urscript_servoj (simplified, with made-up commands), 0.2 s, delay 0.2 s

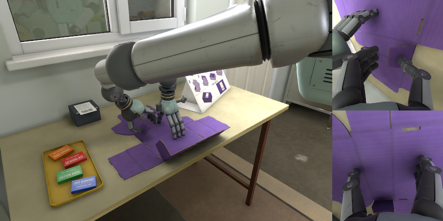R joints 83 -4 -126 53 -57 15 -15, 595 -13 17, 0 0 -100, -98 20 0, 126, tips 0 -76 145, 23 74 146, 0 74 147, -23 74 147. L joints 71 22 -90 50 -60 24 14, 635 84 65, -5 -58 -82, 23 79 -57, 45, tips 0 33 145, 23 -29 147, 0 -29 147, -23 -29 147. Torso joints 769. Base. Camera 35 621 544, 59 -66 -46, -75 -66 -2
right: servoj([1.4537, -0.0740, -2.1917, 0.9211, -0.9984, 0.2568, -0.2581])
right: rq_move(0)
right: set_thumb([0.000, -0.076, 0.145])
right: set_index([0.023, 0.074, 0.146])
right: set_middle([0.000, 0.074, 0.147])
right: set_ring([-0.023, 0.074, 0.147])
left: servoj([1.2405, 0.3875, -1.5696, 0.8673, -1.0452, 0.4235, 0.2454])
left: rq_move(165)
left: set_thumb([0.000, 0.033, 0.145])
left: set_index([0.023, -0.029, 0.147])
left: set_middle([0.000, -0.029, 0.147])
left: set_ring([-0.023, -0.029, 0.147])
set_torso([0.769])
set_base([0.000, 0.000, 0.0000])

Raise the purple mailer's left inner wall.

right: servoj([1.4345, -0.0837, -2.2030, 0.9047, -0.9839, 0.2493, -0.2636])
right: rq_move(18)
right: set_thumb([0.000, -0.071, 0.147])
right: set_index([0.023, 0.068, 0.149])
right: set_middle([0.000, 0.069, 0.149])
right: set_ring([-0.023, 0.069, 0.149])
left: servoj([1.2755, 0.4516, -1.6548, 0.7023, -1.1065, 0.7147, 0.0497])
left: rq_move(156)
left: set_thumb([0.000, 0.034, 0.145])
left: set_index([0.023, -0.032, 0.147])
left: set_middle([0.000, -0.032, 0.147])
left: set_ring([-0.023, -0.032, 0.147])
set_torso([0.768])
set_base([0.000, 0.000, 0.0003])
